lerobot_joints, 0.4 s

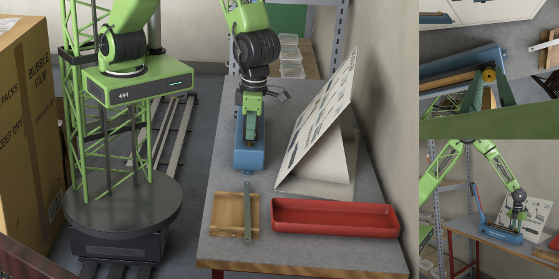R joints 0 35 110 0 35 131, 793 0 85, 0 0 -100, 76 -65 0, 25. Torso joints 560. Base. Camera 1802 -841 757, -72 51 -46, 57 82 2
{"j1.pos": 0.0, "j2.pos": 35.0, "j3.pos": 110.3, "j4.pos": -0.1, "j5.pos": 34.9, "j6.pos": 130.7, "grip.pos": 24, "t1.pos": 559.8, "forward.pos": 0.0, "left.pos": 0.0, "turn_left.pos": 0.0}

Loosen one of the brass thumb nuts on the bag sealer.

{"j1.pos": 0.0, "j2.pos": 35.0, "j3.pos": 110.4, "j4.pos": 0.1, "j5.pos": 34.8, "j6.pos": 93.0, "grip.pos": 14, "t1.pos": 559.8, "forward.pos": 0.0, "left.pos": 0.0, "turn_left.pos": 0.0}
